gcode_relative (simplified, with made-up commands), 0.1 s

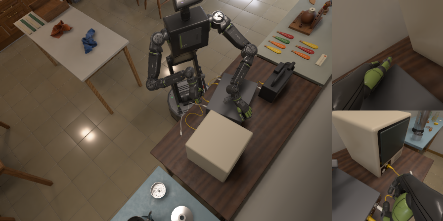R 459 -44 171, 15 50 -85, 79 -58 -21, 10, tips 17 29 106, 18 65 108, 6 43 74, -10 40 66, -21 39 59. L 637 176 61, 20 -9 -98, -85 -50 -13, 0, tips 64 -96 80, 23 -81 105, 5 -84 111, -13 -78 106, -32 -67 90. Base. Camera 1214 -353 1501, -49 2 -87, 29 95 -14

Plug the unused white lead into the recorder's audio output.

T1 G91 G1 X0.0 Y0.0 Z0.0 A0.0 B0.0 C0.0 S10.5
T2 M100 (index) 0.8 1.1 0.1
